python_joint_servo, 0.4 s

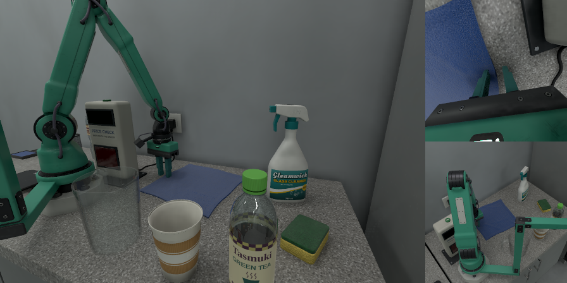R joints -8 17 140 23 -28, 281 41 884, 0 0 -100, -59 81 0, 28. Camera 189 -661 1184, 36 89 -26, 92 -38 -2
arm.servo_j([-0.145, 0.294, 2.452, 0.399, -0.483])
arm.gripper.move(0.028)

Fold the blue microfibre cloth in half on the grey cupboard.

arm.servo_j([-0.120, 0.314, 2.444, 0.381, -0.502])
arm.gripper.move(0.007)
